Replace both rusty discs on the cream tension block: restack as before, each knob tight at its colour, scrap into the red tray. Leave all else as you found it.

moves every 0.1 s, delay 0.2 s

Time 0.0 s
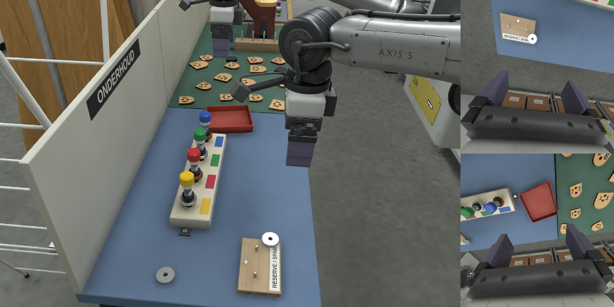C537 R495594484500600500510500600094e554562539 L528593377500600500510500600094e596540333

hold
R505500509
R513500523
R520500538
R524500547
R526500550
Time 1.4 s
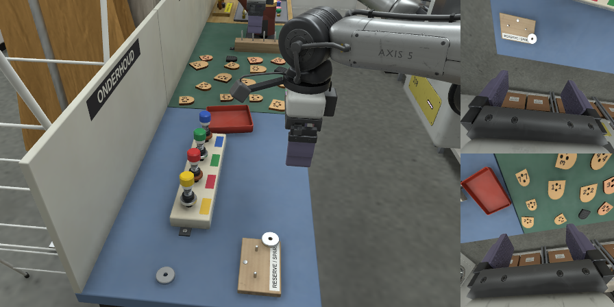C537 R519594530500600500510500600094e576564583 L528593377500600500510500600094e596540333

hold
hold
hold
L501500498500499500500
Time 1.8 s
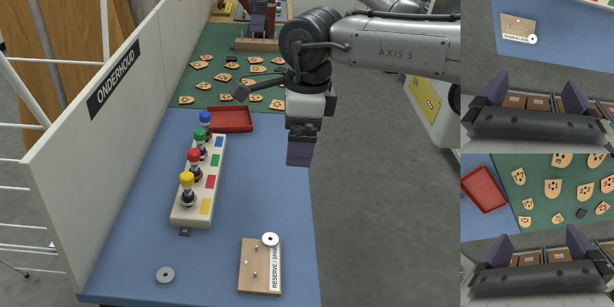C537 R519594531500600500510500600094e578565586 L528593377500600500510500600094e596540333

L501499495500498500500
L502499491501497501500
L504499488501496501500
L505500485501495501500e512504492
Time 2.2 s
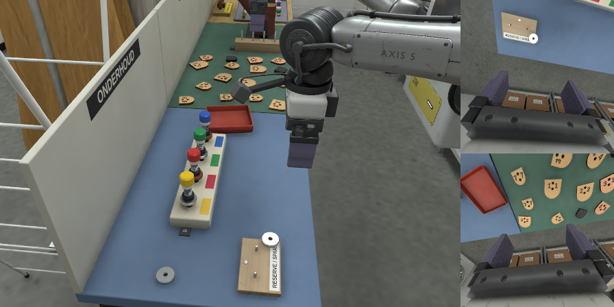C537 R519594531500600500510500600094e578565585 L528593376500600500508500600094e597540333

L506500482501495501500e514504492
L507500480502494501500e516507490
L508501478502493501500e517511487
L509503477503492501500e517514486
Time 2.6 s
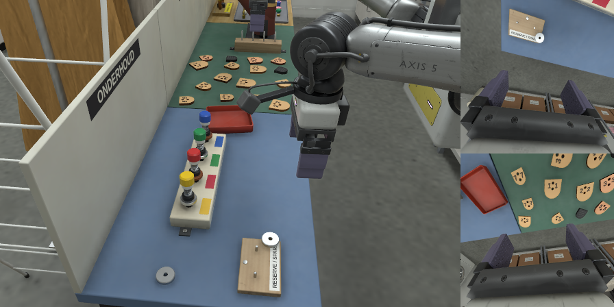C537 R519594531500600500510500600094e578565585 L530593369498600502501498600094e602542329

L510505477503492500500e518516486
L511507477504491500500e518518486
L511509478504491500500e518521485
L511512480505492500500e517524485
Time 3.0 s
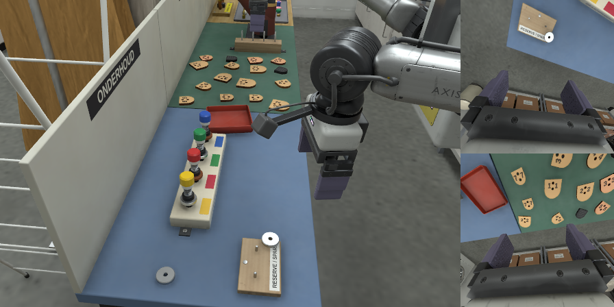C537 R519594531500600500510500600094e578565585 L534594360497600506489494599094e609548324

L511515483506493499500e515527486
L510517486506493499500
L508519490506494499500
L506521494507495499500e506534490
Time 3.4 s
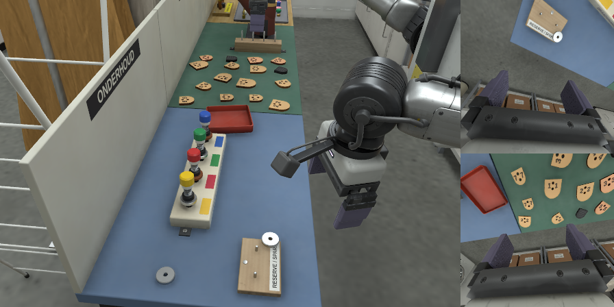C537 R519594531500600500510500600094e578565586 L539599352496599514478485596094e617558317

L503522499507496498500e501536491
L501522504507497498500e497536493
L499522510507499498500e493536495
L496522515506500498500e488536497
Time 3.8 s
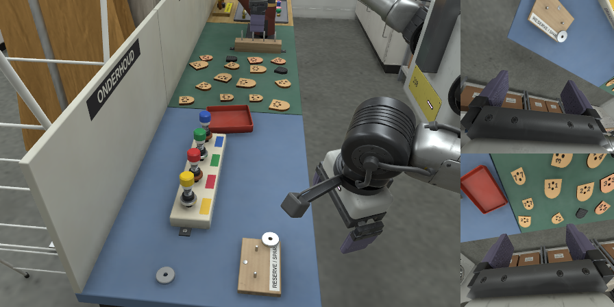C537 R519594531500600500510500600094e578565585 L541608350497597524471476593094e620572313

L494520519505502497500e483534500
L492517523505503498500e479531502
Re500500500 L490514527504504498500e476528504
L489511531503505498500e472523506
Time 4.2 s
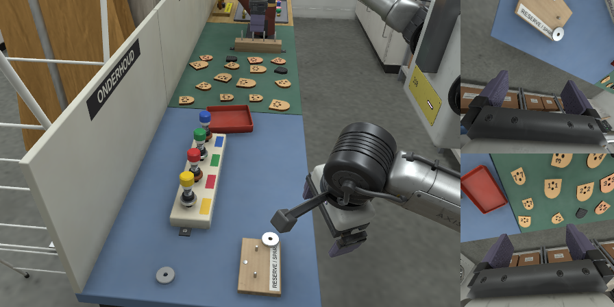C537 R519594531500600500510500600094e578565585 L539617356500595532471469591094e615587312

L487509535501507499500e467520509
L487506537500508499500e464516512
L489502535499507500500e466510513
L490499535498507500500e466504514
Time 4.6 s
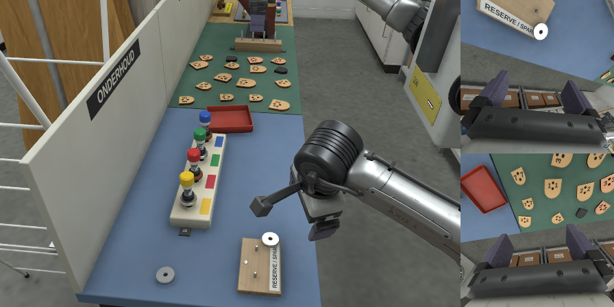C537 R519594531500600500510500600094e578565585 L534622369505594535478467592094e604597314

L490497534496508501500e466500515
L490495533495508501500e468496515
L492494531495507502500e470493516
L493493528494507502500e472490516
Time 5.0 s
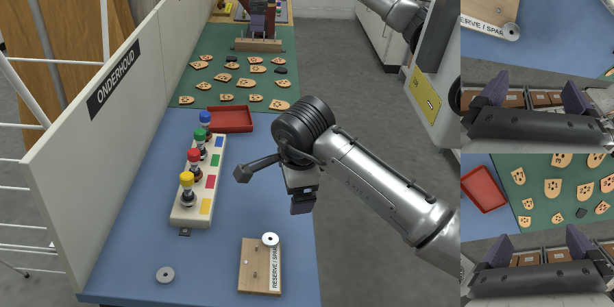C537 R519594531500600500510500600094e578565585 L530621384508595530488471595094e589599320

L495492526493506502500e473488517
L495491524493506503500e476485516
L496491522493506503500e479484514
Re500503500 L497491519493505503500e482484514
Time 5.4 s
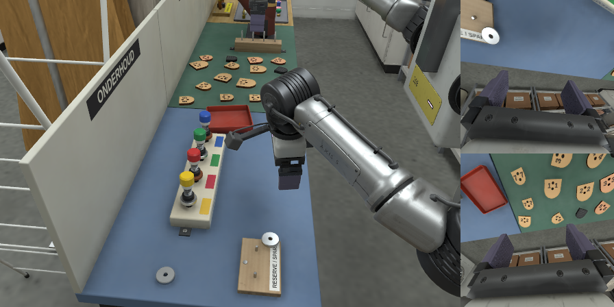C537 R519594531500600500510500600094e578565585 L527618396508598520498480598094e577595327

Re500503500 L498491516493504503500e484484513
L497491514494503503500e486484513
L497493511494502503500e489485511
L498494509495502503500e491487510
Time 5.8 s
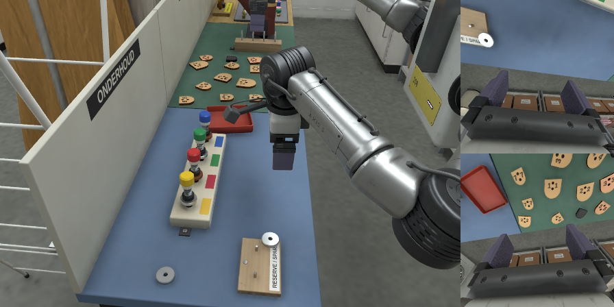C537 R519594531500600500510500600094e578565586 L526614403505599510506490599094e569589333

L499495507495502502500e493488508
L500495506496502502500
L499496504
L500498502499500501500
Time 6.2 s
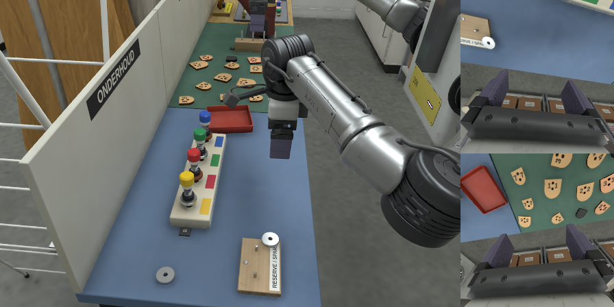C537 R519594531500600500510500600094e578565585 L525612407501600502509498600094e565583337

L500499501
hold
hold
L493500500500509500460
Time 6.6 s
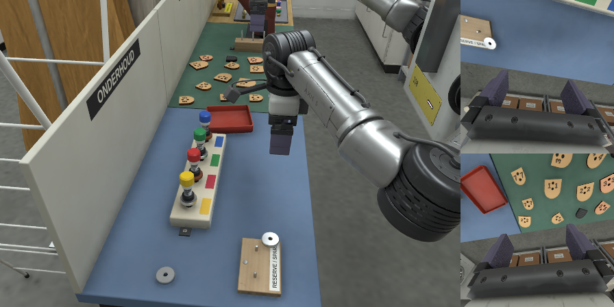C537 R519594531500600500510500600094e578565586 L525611408500600500509500600094e564582338

L486499501500519500460
L479498502500533500460e491498510
L474498503500545500500e490498511
L473498503500552500460
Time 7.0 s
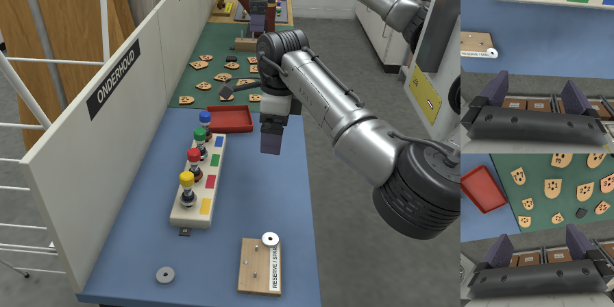C537 R519594531500600500510500600094e578565586 L521611408500600500527500596094e563582339

L475499503500555500462
L477499503500555500500
L479499503500555501500
L480500502500555501500e491499512
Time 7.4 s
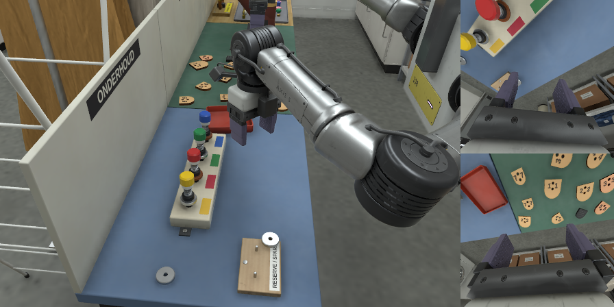C537 R519594531500600500510500600094e578565586 L510610409501600500586499552059e558582344

L479500502500556501500e493498510
R500500500 L479500502500556500500
L480500502500555500500
L480501502500555500500
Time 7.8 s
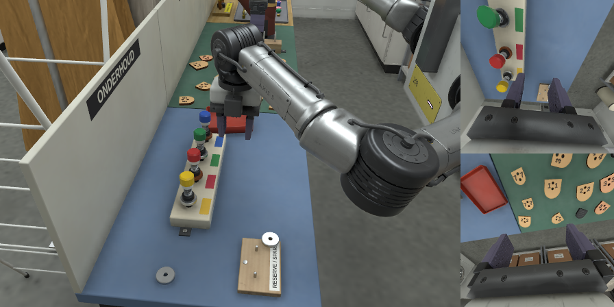C537 R519594531500600500510500600094e578565586 L501610410500600500597500475043e554582349

L479500502500555501500
L477501503500555501500e492498514
L476502503500555501500e491497516
L475504503500555500500e491498518
